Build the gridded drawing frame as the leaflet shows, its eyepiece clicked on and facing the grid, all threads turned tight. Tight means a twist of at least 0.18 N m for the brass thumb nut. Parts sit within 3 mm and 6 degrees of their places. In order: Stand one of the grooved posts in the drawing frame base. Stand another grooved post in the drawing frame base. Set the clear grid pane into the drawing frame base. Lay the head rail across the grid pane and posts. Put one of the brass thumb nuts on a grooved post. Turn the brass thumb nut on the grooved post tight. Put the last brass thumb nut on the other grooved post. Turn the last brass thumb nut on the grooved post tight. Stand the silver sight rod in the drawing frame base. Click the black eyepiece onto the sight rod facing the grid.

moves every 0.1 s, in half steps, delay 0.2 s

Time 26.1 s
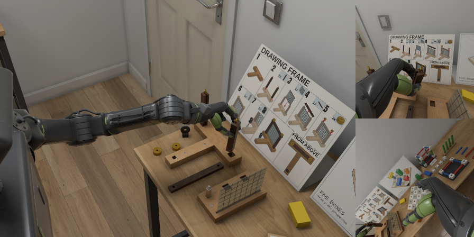C543 R542676335516537591592527472096t515488623i521606624m504606625r487607622l472604602e469685243 L539718474559578481444522420015t516468625i524439626m507438625r490457556l478459551e425712472

L500512510507536505500
L501520504508532503500
L500530502506524501500
L498532502504514501500
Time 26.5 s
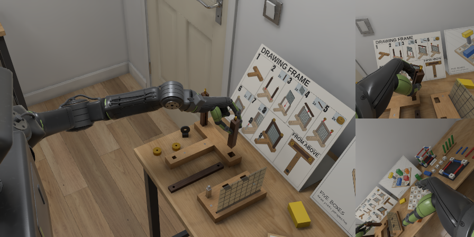C543 R542676336516537591592527472096t515488623i521606624m504606625r487607622l472604602e469685243 L539719477549582470424524439015t516468625i524439626m507439625r490457556l478459551e423704479

L498522500
L498506500
hold
hold
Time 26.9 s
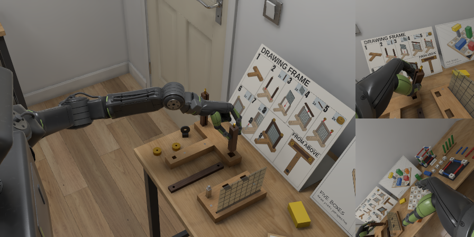C543 R542676336516537591592527472096t515488623i521606624m504606625r487607622l472604602e469685243 L539725478545583467417525450015t516468625i524439626m507439625r490457556l478459551e422703479

hold
hold
L498498498
hold
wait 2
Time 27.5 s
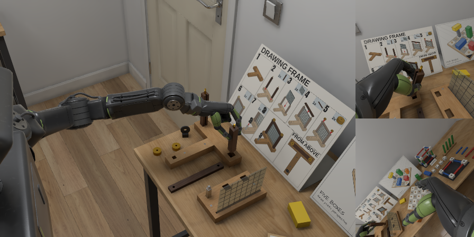C543 R542676336516537591592527472096t515488623i521606624m504606625r487607622l472604602e469685243 L539725478545583467417525450015t516468625i524439626m507439625r490457556l478459551e422704479

L496500499500502500500
L496504499500506498500
L496508499500508498500
L496508499
L496506499t501479493
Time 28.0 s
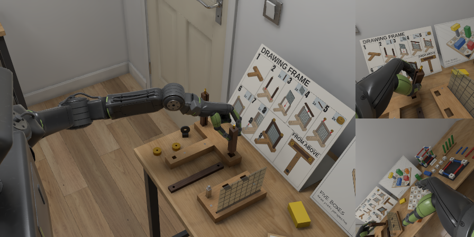C543 R542676335516537591592527472096t515488623i521606624m504606625r487607622l472604602e469685243 L539726477545583466416525451015t516468625i524439626m507439625r490457556l478459551e422704479

L498506500
L498504500
L497502495
L495498491
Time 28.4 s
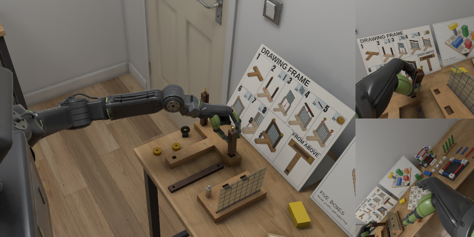C543 R542676336516537591592527472096t515488623i521606624m504606625r487607622l472604602e469685243 L539728477544583466416526453015t516468625i524439626m507438625r490457556l478459551e421704479

L497498493496500501500e499494504
L498498500491500503500
L499496508489500502500
L500496510489500502500
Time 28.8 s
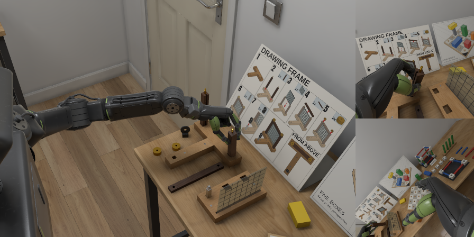C543 R542676335516537591592527472096t515488623i521606624m504606625r487607622l472604602e469685243 L539729476544582464415524452015t515468625i524439626m507438625r490457556l478459551e421703480

L502496512489500502500
L502496512489500502500
L500496512489500502500
L500498510489500502500
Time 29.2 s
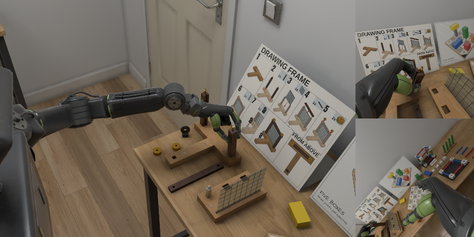C543 R542676336516537591592527472096t515488623i521606624m504606625r487607622l472604602e469685243 L539728478542580458415519451015t515468625i524439626m507438625r490457556l478459551e423703480

L502498512488500502500
L502498512487500504500t503479493i498511496
L500498512489500504500
L500498510489500502500
